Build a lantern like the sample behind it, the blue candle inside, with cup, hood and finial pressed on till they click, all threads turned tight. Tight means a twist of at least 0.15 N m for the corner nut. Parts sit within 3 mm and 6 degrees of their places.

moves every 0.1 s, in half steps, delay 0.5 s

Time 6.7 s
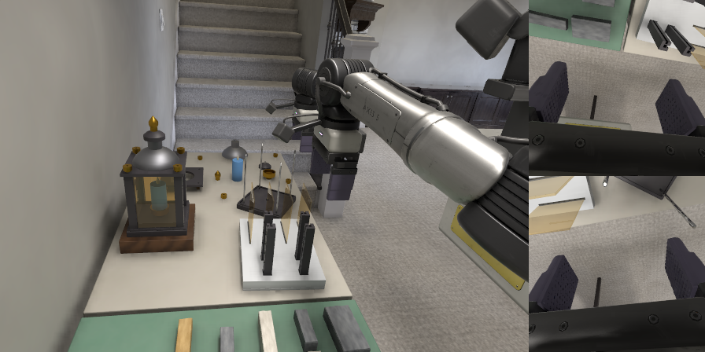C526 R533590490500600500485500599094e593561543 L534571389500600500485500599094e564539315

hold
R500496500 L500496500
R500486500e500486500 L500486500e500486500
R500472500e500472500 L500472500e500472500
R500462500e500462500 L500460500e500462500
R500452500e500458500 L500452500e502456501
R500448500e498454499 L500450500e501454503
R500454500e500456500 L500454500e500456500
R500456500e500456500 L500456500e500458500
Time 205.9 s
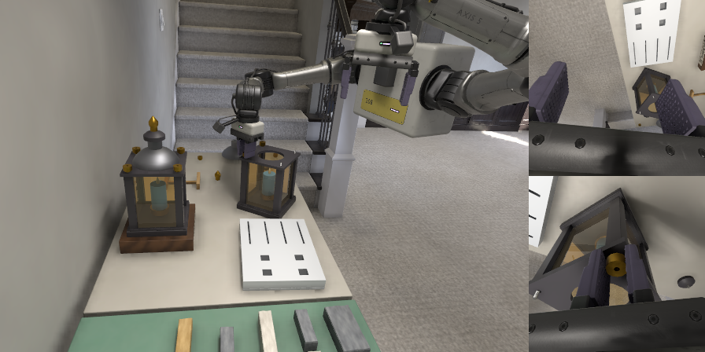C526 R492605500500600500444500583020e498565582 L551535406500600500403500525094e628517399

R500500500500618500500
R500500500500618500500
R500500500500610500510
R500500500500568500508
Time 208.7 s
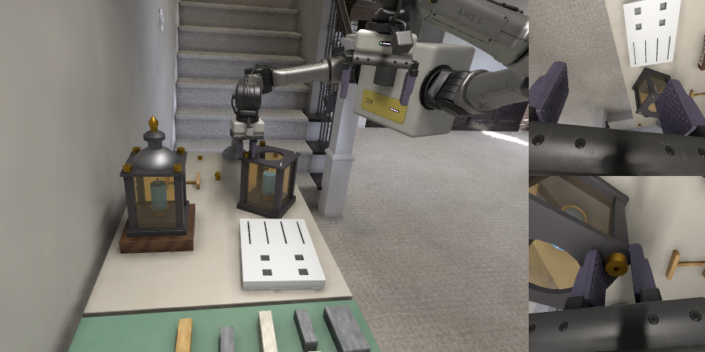C526 R492605500500600500413500451028e497560582 L551535406500600500403500525094e628517399

R500500500500384500488
R500500500500384500500
R500500500500394500500e498486499
R500500500500434500500
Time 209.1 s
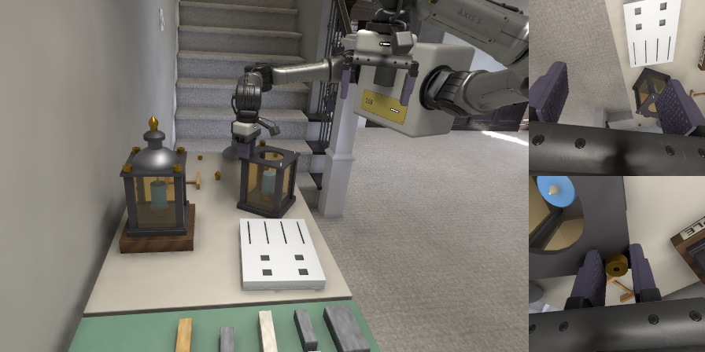C526 R492605500500600500479500402028e497558582 L551535406500600500403500525094e628517399

R500500500500476500500
R500500500500496500500
R500500500500500500495
hold
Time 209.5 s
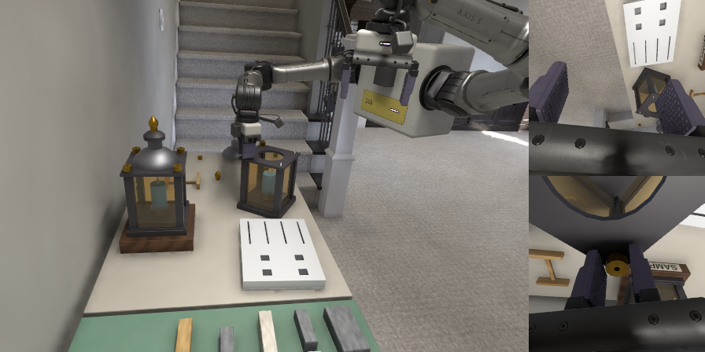C526 R492605500500600500559500419021e496556582 L551535406500600500403500525094e628517399

hold
R500500500500546500490
R500500500500592500500
R500500500500608500500
R500500500500604500500
R500500500500580500500e500502500
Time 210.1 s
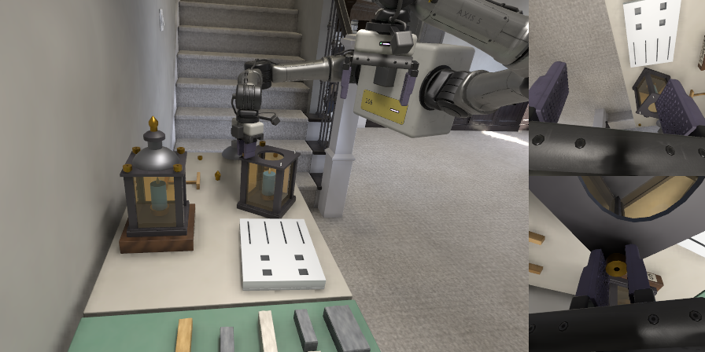C526 R492605500500600500567500426021e496556582 L551535406500600500403500525094e628517399

R500500500500554500500
R500500500500540500500
R500500500500536500500
R500500500500536500500
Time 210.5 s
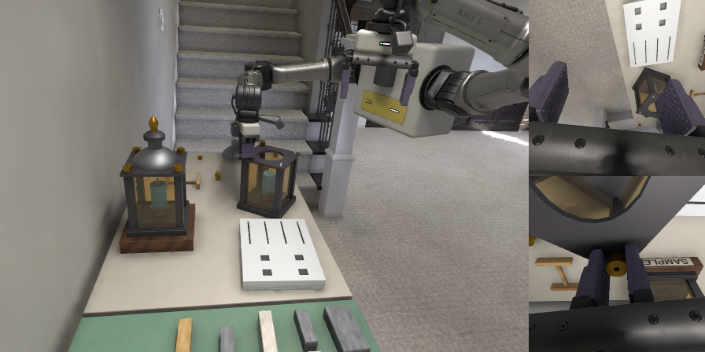C526 R492605500500600500511500401020e497558582 L551535406500600500403500525094e628517399

R500500500500540500500
R500500500500566500500
R500500500500588500500
R500500500500576500500e501504498
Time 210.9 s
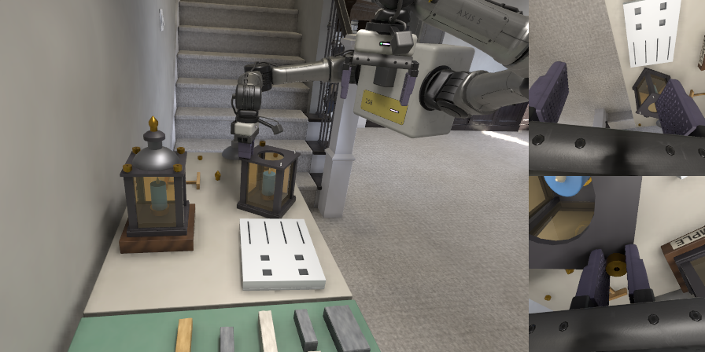C526 R492605500500600500470500405020e497558582 L551535406500600500403500525094e628517399

R500500500500552500500
R500500500500540500500
R500500500500536500500
R500500500500536500500
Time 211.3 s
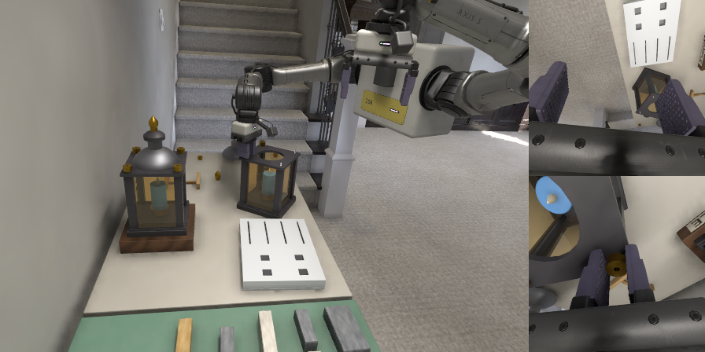C526 R492605500500600500434500425020e497560582 L551535406500600500403500525094e628517399

R500500500500536500500
R500500500500536500500
R500500500500536500500
R500500500500536500500e499496502
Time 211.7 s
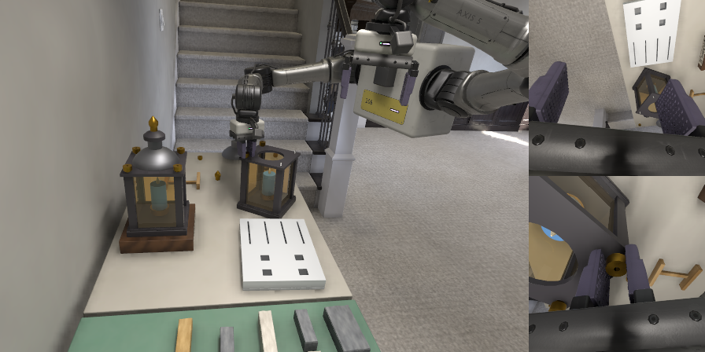C526 R492605500500600500410500456020e497561582 L551535406500600500403500525094e628517399

R500500500500536500500
R500500500500536500500
R500500500500542500500
R500500500500566500500
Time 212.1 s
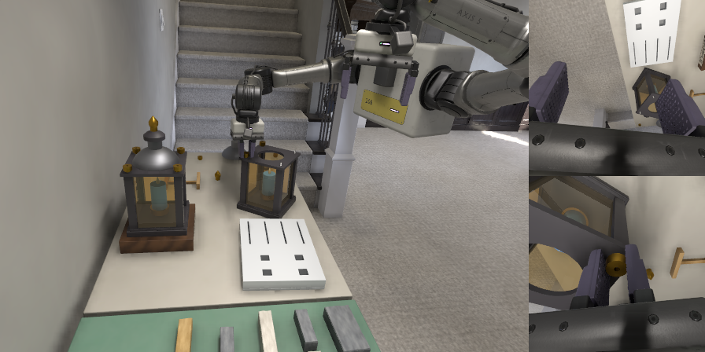C526 R492605500500600500402500482020e497562582 L551535406500600500403500525094e628517399

R500500500500592500500
R500500500500606500500
R500500500500606500500e502508501
R500500500500580500500
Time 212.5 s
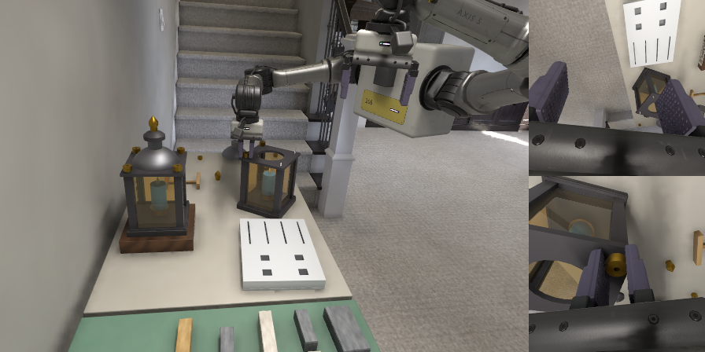C526 R492605500500600500400500510020e497562582 L551535406500600500403500525094e628517399

R500500500500552500500
R500500500500540500500
R500500500500538500500
R500500500500536500500
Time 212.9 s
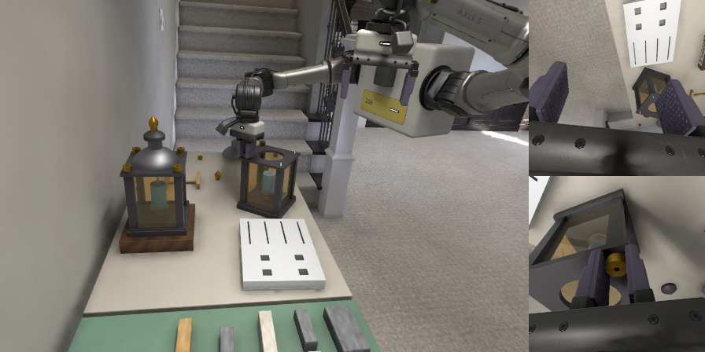C526 R492605500500600500429500570020e498564582 L551535406500600500403500525094e628517399

R500500500500536500500
R500500500501536498500
R500500500501538498500
R500500500500498500500
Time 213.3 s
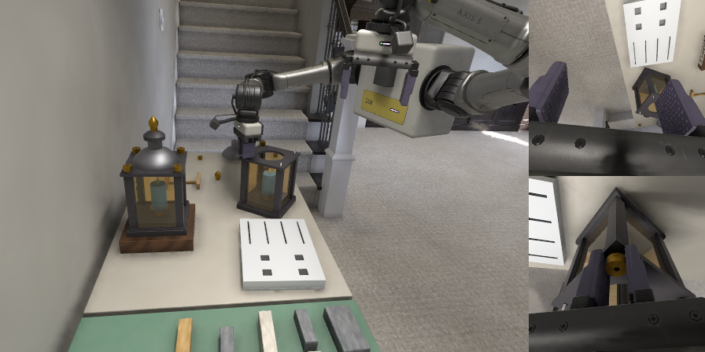C526 R492605500500600500463500593020e498566582 L551535406500600500403500525094e628517399

hold
hold
hold
hold
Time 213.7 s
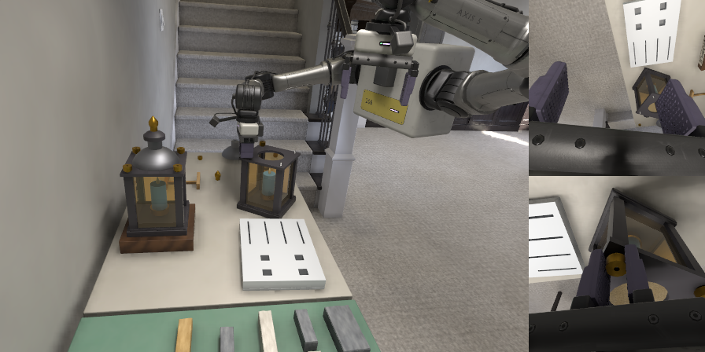C526 R492605500501600500488500599019e499567581 L551535406500600500403500525094e628517399

R500500500500506500500
R500500500500516500500
R500500500500526500500
R500500500500530500500
R500500500500524500500
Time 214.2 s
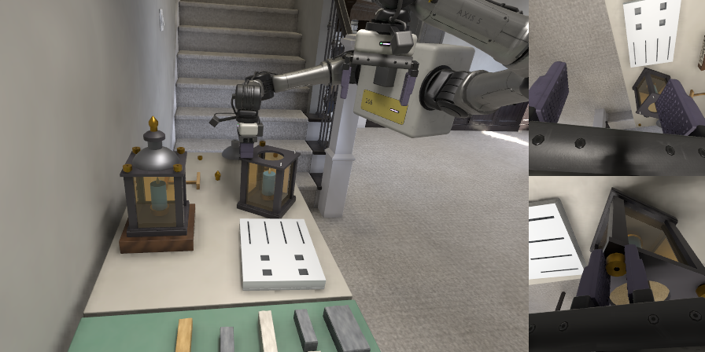C526 R492605500501600500485500599019e499567581 L551535406500600500403500525094e628517399

R500500500500518500500
R500500500500514500500
R500500500500512500500
R500500500500512500500
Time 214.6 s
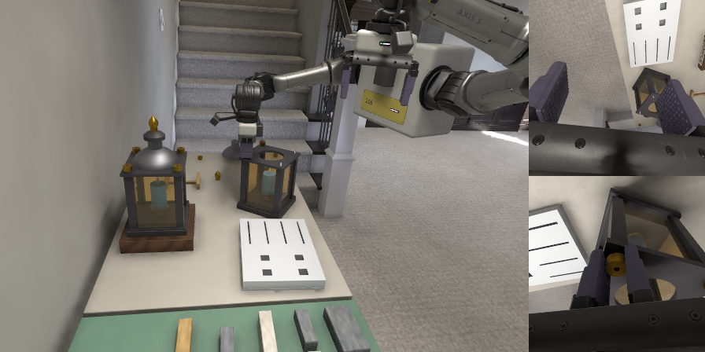C526 R492605500501600500500500600019e499568581 L551535406500600500403500525094e628517399

R500500500500514500500
R500500500500514500500
R500500500500512500500
R500500500500512500500
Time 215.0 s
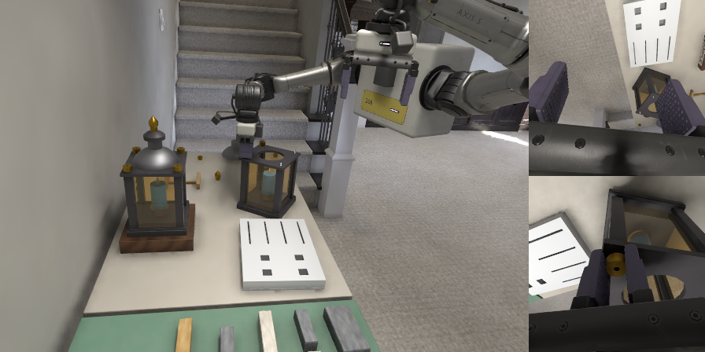C526 R492605500501600500510500600019e499568581 L551535406500600500403500525094e628517399

R500500500500514500500
R500500500500498500500
hold
hold
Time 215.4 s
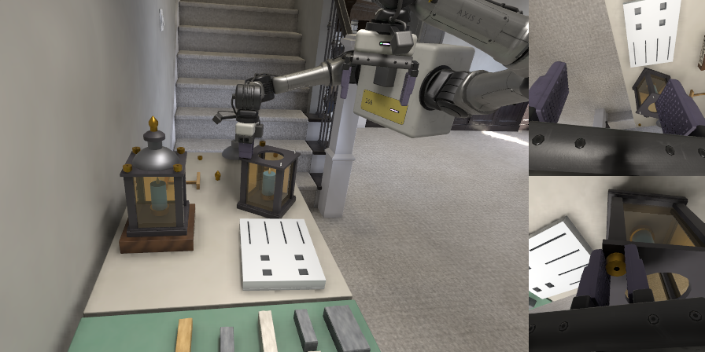C526 R492605500501600500518500598019e499569581 L551535406500600500403500525094e628517399

hold
hold
R500500500500498500516
hold
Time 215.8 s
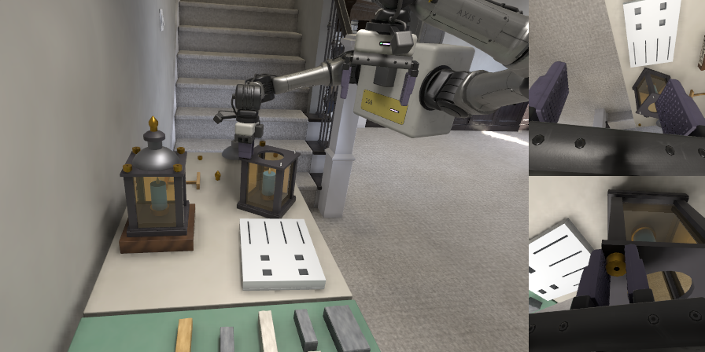C526 R492605500501600500519500598019e499569581 L551535406500600500403500525094e628517399

hold
hold
hold
hold
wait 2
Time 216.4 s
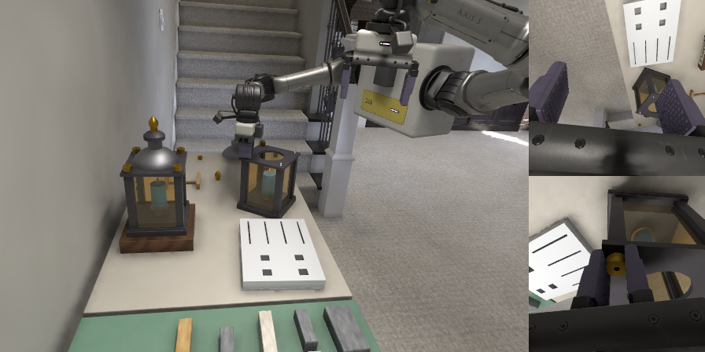C526 R492605500501600500519500598028e499569581 L551535406500600500403500525094e628517399

R501472503
R504446511500498500500
R519448546500490500500e489476543
R538470582500480500500e487468584
R547494602500474500500e492476602
R545508601500474500500
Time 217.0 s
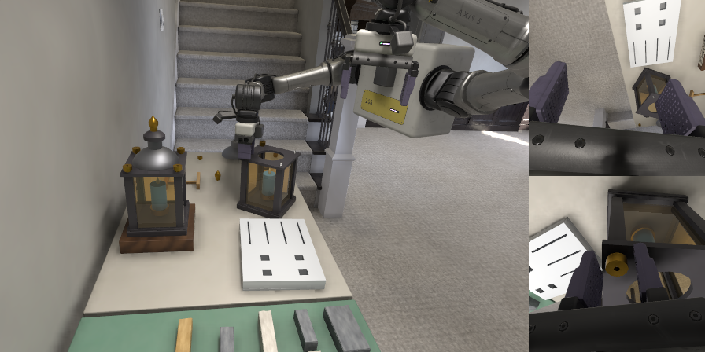C526 R492605500501600500518500598035e499568581 L551535406500600500403500525094e628517399

R537512580500480500500
R527508553501488498500
R512504527501494498500
R503502508
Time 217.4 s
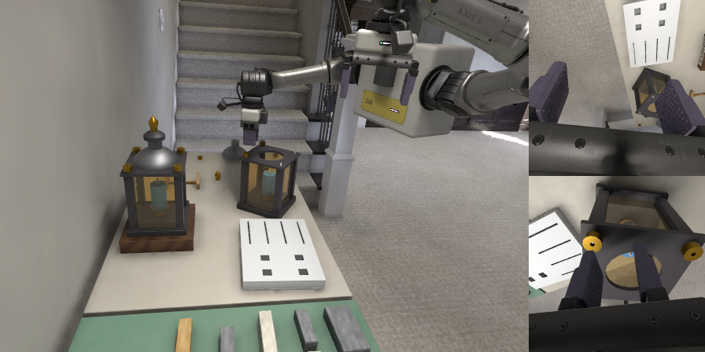C526 R497595512500600500509500600035e497562596 L551535406500600500403500525094e628517399

hold
hold
R500516500
R500532500502498501495
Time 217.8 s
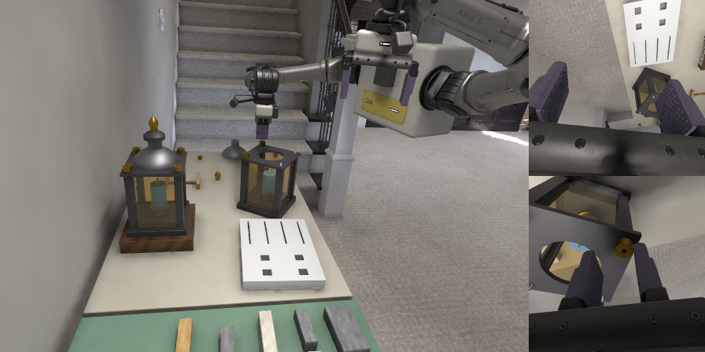C526 R504597527500600500496500600035e498563608 L551535406500600500403500525094e628517399

R502538501
R503532499500500500500
R500518500
hold
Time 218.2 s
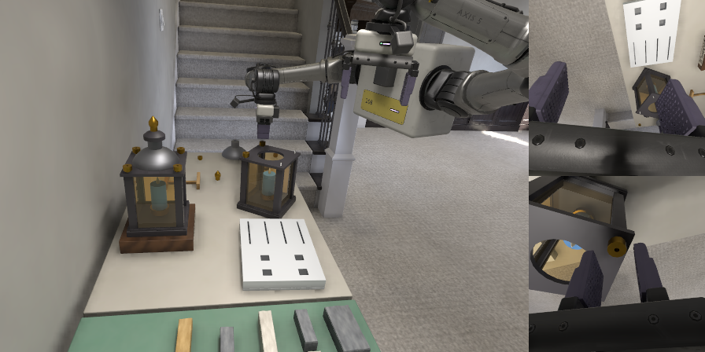C526 R504598528500600500495500600035e498564608 L551535406500600500403500525094e628517399

hold
R500500500500500500482
hold
hold
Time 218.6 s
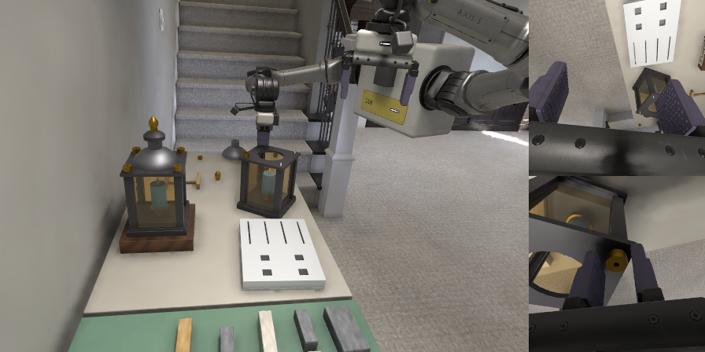C526 R504605528500600500495500600030e499567609 L551535406500600500403500525094e628517399

hold
hold
hold
R500500500500508500500
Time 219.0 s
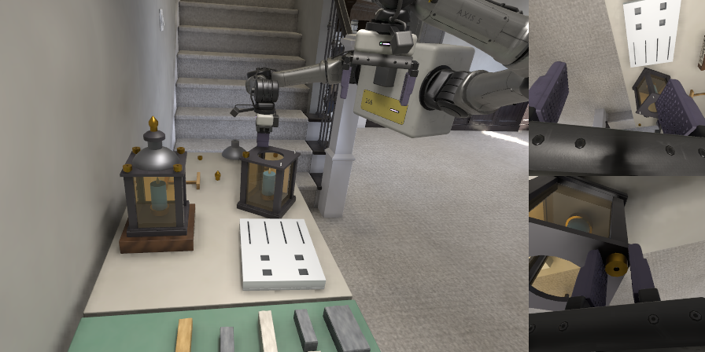C526 R504605528500600500495500600021e499567609 L551535406500600500403500525094e628517399

R500500500500516500500
R500500500500524500500
R500500500500530500500
R500500500500534500490
R500500500500534500500
R500500500500532500500
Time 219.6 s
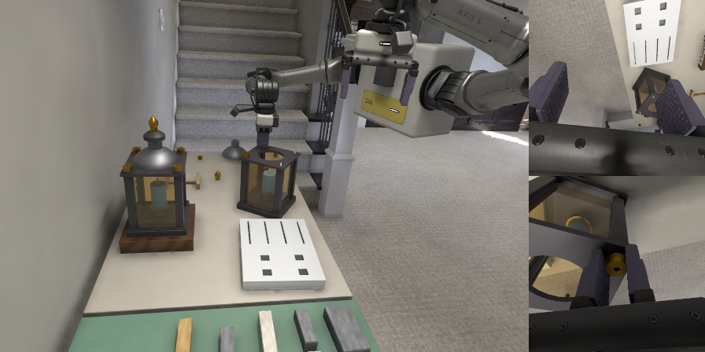C526 R504605528500600500499500600021e499567609 L551535406500600500403500525094e628517399

R500500500500532500500
R500500500500526500500e499496497
R500500500500518500500
R500500500500514500500
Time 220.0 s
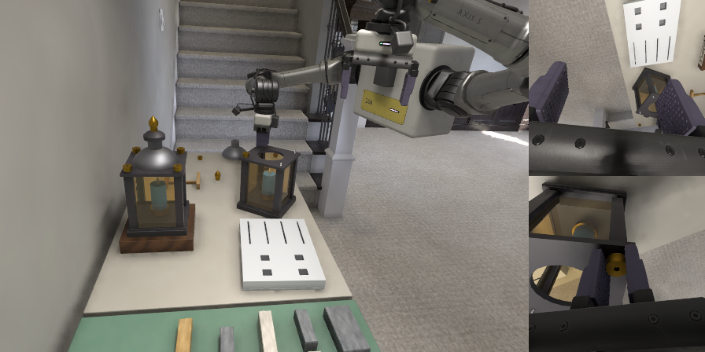C526 R504605528500600500520500598020e499569609 L551535406500600500403500525094e628517399

R500500500500496500500
hold
hold
hold
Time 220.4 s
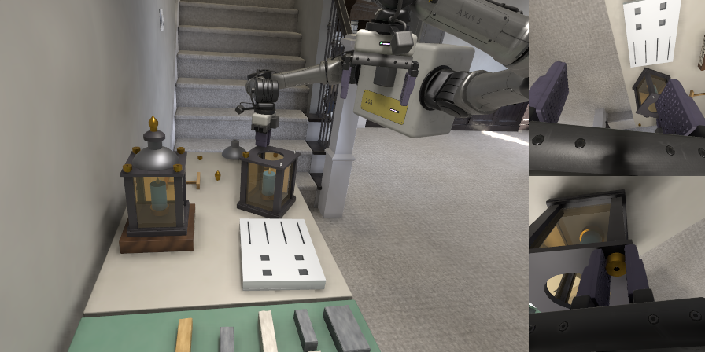C526 R504605528500600500538500592020e499568609 L551535406500600500403500525094e628517399

hold
R500500500500498500516
hold
hold
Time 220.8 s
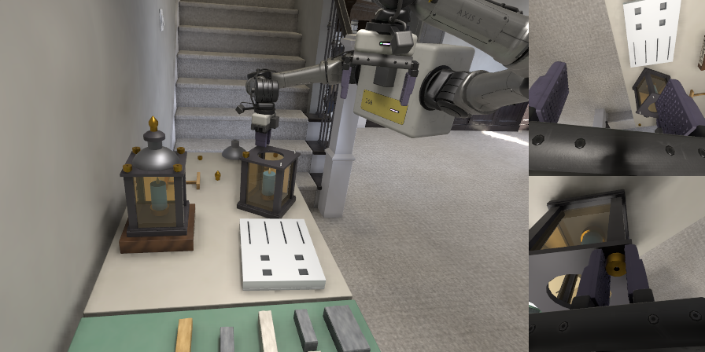C526 R504605528500600500538500592019e499568609 L551535406500600500403500525094e628517399

hold
hold
hold
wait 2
R500474500
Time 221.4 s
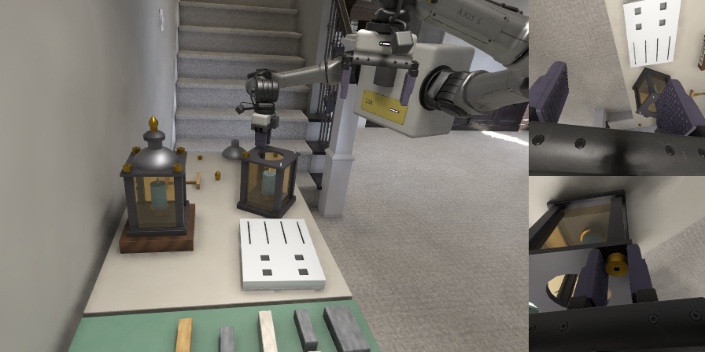C526 R504605528500600500538500593033e499568609 L551535406500600500403500525094e628517399

R501450507500494500508
R507448538500472500500
R513468574500446500500
R518504598500430500500
R521534606500422500500
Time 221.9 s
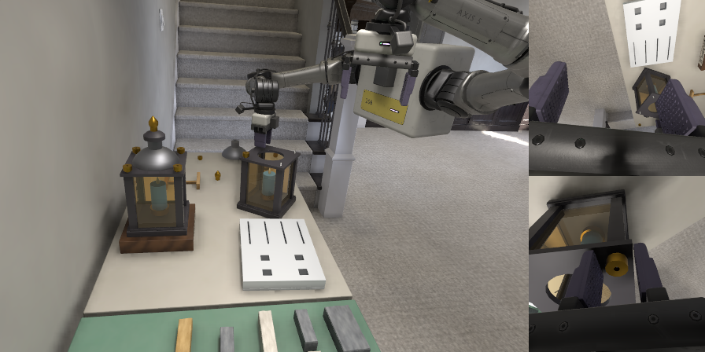C526 R504603528500600500537500593035e499568608 L551535406500600500403500525094e628517399

R522548608500420500500
R521550610500418500500
R521550610503418499500
R521550610503418499500
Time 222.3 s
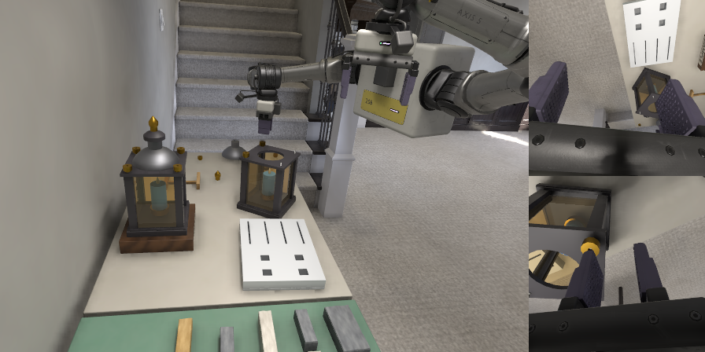C526 R507597541500600500503500600043e501563622 L551535406500600500403500525094e628517399

R519550609500418500500
R519550609500418500500
R521550610500418500500
R522550608500416500500
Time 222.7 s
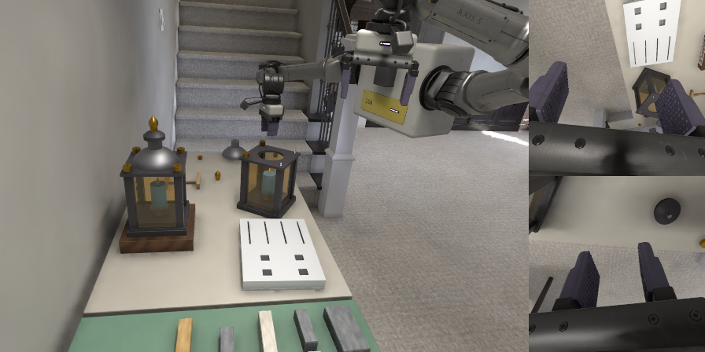C526 R511607565500600500446500584043e513563646 L551535406500600500403500525094e628517399

R522548608500416500500
R520550607502418501500
R517556599502426501500
R515562583500436500500
